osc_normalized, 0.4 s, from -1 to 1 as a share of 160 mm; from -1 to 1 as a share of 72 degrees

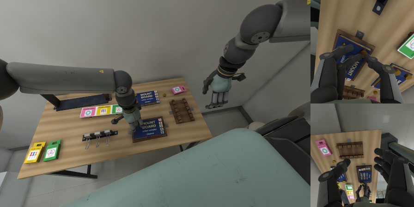R 333 -377 229, 0 0 -100, -98 18 0, 60, tips 0 -39 145, 23 38 146, 0 38 146, -23 38 146. L 425 -26 66, 0 0 -100, 98 20 0, 2, tips 0 13 145, 23 -30 147, 0 -7 146, -23 -29 146. Base. Head -22 55. Camera 121 -29 656, 53 -21 -82, -37 -93 0

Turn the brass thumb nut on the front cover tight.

[0.000, 0.000, 0.000, 0.000, 0.000, 0.000, 0.05, 0.000, 0.000, 0.000, 0.000, 0.000, 0.000, 0.000, 0.000, 0.000, 0.000, 0.000, 0.000, 0.000, 0.001, -0.007, -0.003, 0.002, 0.004, 0.89, 0.000, 0.000, 0.000, 0.000, 0.000, 0.000, 0.000, 0.000, 0.000, 0.000, 0.000, 0.000, 0.000, 0.000, 0.000, 0.000, 0.000]
